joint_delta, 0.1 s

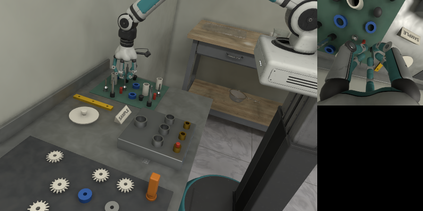R joints 3 64 74 0 43 -59, 694 -32 122, -1 0 -100, 56 83 0, 27, tips 0 -22 146, 21 -7 147, 13 18 147, -13 17 146, -21 -7 146. Torso joints 862. Base. Camera 329 923 638, 15 -82 -54, -95 -27 15

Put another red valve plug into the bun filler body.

R516561420500515504499t500500500i500500500m500500500r500500500l500500500
